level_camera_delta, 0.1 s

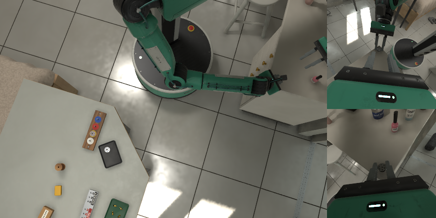R 564 1373 387, 69 64 33, 42 1 -91, 24. L 642 1250 434, -67 66 -34, -44 1 90, 37. Camera 2179, 0 99 17, 100 0 0

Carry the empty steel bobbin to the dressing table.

R500502500500500500495 L500500500
